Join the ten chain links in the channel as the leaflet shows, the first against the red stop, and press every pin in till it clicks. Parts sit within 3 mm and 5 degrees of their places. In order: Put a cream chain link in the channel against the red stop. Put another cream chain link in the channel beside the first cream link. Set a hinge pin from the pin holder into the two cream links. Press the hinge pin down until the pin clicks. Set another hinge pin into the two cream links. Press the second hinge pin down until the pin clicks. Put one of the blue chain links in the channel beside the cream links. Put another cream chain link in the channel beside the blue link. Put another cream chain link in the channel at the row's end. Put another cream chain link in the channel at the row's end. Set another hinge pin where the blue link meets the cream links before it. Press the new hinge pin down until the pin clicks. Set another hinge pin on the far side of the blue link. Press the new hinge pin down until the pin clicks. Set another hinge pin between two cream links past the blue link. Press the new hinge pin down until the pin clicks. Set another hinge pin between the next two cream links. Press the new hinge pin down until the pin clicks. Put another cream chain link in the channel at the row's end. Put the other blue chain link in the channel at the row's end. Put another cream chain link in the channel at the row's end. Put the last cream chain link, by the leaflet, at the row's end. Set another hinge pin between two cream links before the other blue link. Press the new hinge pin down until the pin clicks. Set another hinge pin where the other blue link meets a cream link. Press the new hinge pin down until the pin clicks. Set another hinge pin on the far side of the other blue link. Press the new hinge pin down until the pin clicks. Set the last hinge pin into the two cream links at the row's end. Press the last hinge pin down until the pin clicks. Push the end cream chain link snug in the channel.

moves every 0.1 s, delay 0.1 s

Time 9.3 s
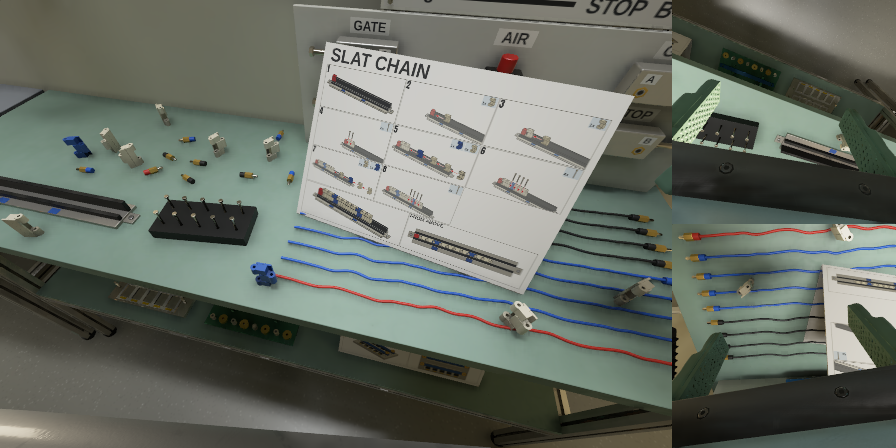C550 R597550300500600499400501506110e634501233 L408553282499600500400499506110e361511223 E504551

hold
E507490
E522469
E538447
E543440
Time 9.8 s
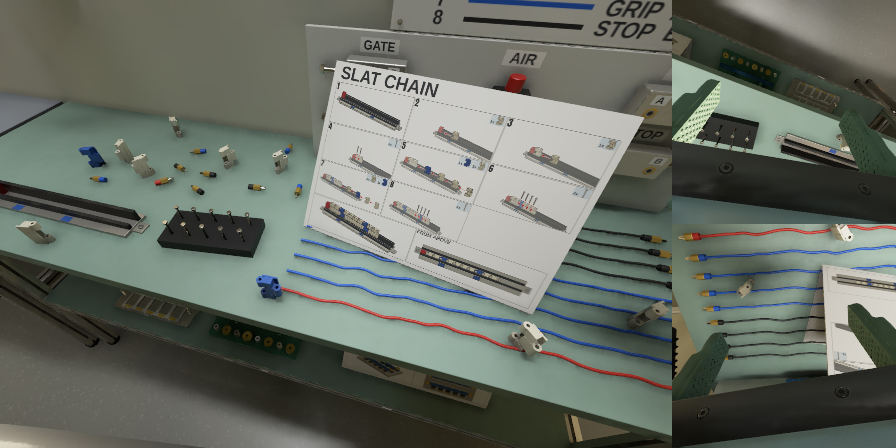C546 R600552294500600499401501511110e634502225 L410554286499600500401499511110e360513229 E506547

E532454
hold
hold
hold
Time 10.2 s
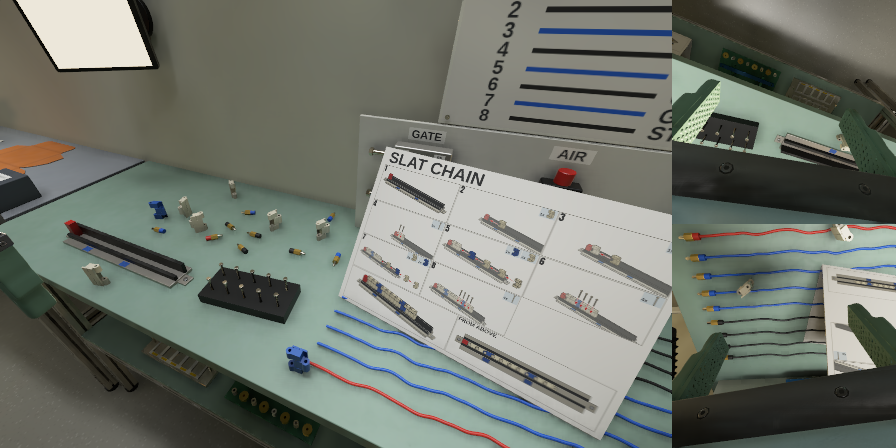C536 R608556279500600499403501524110e632506206 L419558296499600500403499524110e362517246 E514536

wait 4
L499500501
L498500503500501499500
L496500506501503498500
L493500509502504498500e497506498
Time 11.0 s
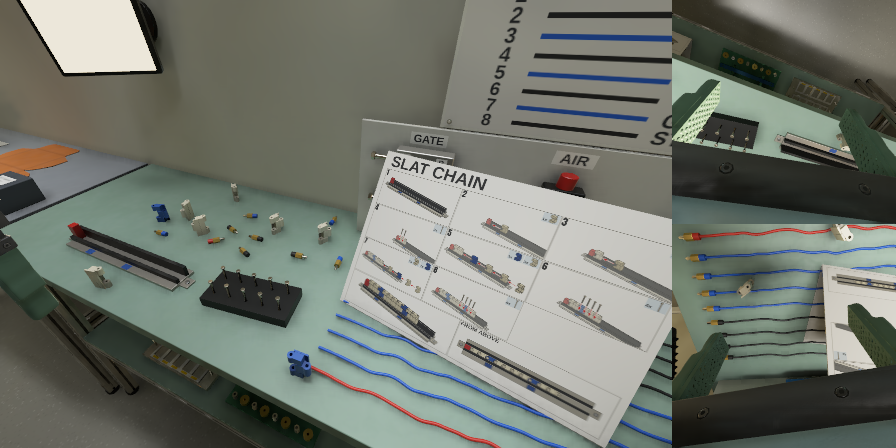C535 R608556278500600499403501524110e632507206 L419558296500600500403500525110e361518246 E514535

L490499512502505498500e497506498
L488499515503507497500e497510500
L486501518503509496500e495514500
L483503521504510496500e495516501
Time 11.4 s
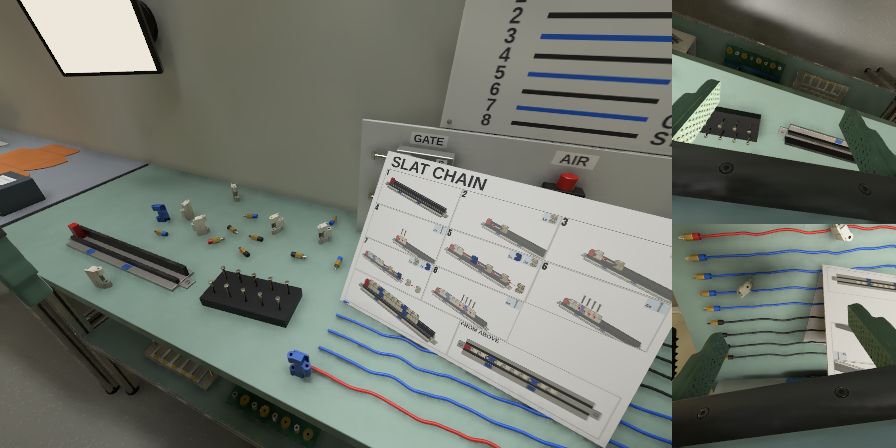C535 R608556278500600499403500524110e632507206 L415558301504600503406503533110e360521246 E514535

L481504522504511496500e496518503
L479506523504512497500e496519504
L478508525504513497500e496521505
L477511526505515498500e497521506
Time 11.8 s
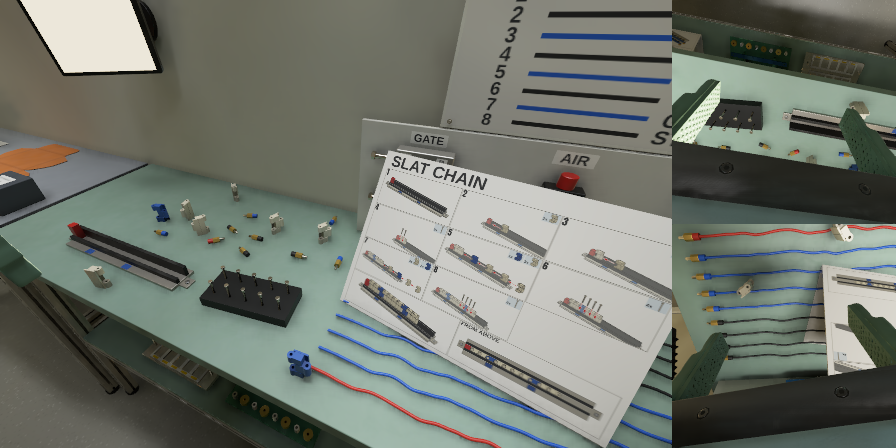C535 R608556278500600499403500524110e632507206 L407560311511599507413506549110e358529247 E514535

L476514526505516499500e499520509
L476516526504517500500e500520511
L477519526504518500500e501521515
L479521526504519501500e502520515
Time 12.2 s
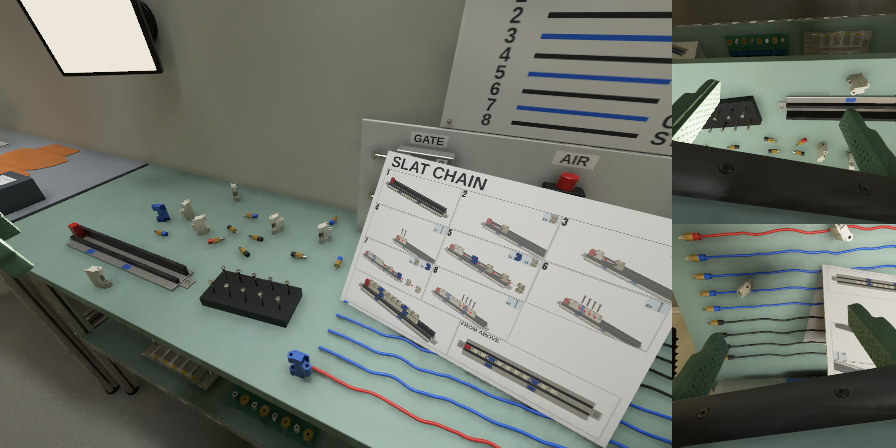C535 R608556278500600499403500524110e632507206 L396565322516598510427505569110e357538251 E514535

L481521526504520502500
L483523525503520503500
Re500500500 L485523524502520504500e507515519
L487522522502521505500e508511520
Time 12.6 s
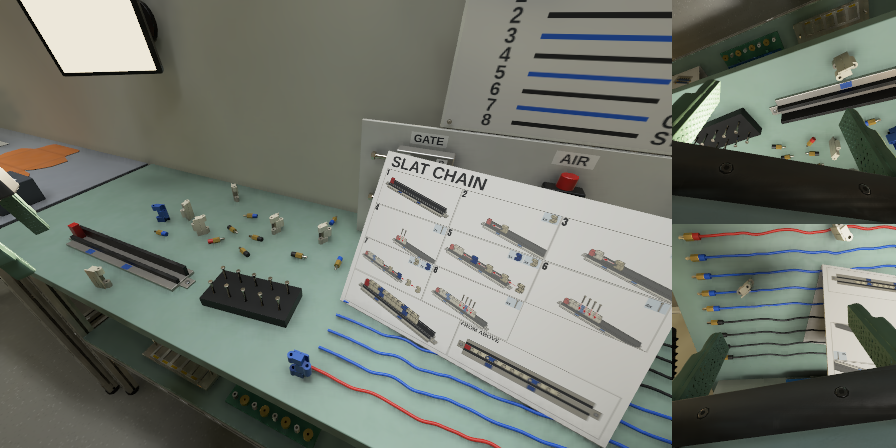C535 R608556278500600499403500524110e632507206 L388575334517598510451500587110e359547258 E514535

L488519522502522505500e508507519
L490519520500520505500e509506518
L491516519500519506500e510505519
L493515516500519506500e510506518
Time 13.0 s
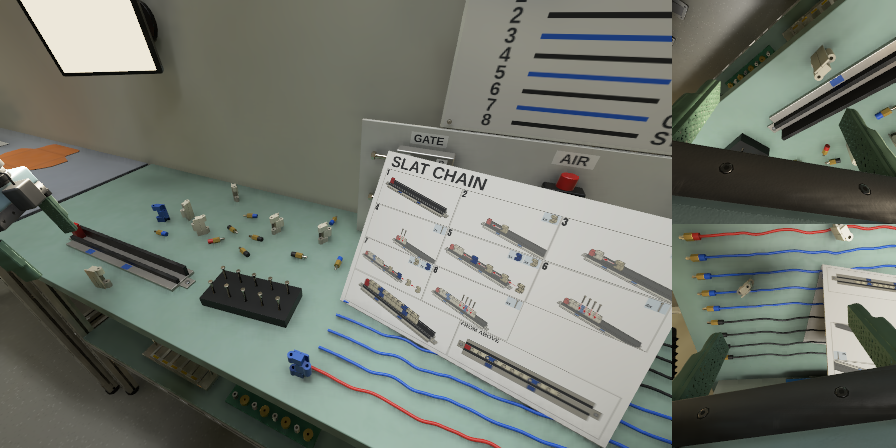C535 R608556278500600499403501524110e632507206 L382583343513599506480497598110e363551267 E514535

L494511515500517505500e509503515
L494509513500515505500e508500513
L495507511499514505500e508499512
L496505509499512505500e507499510
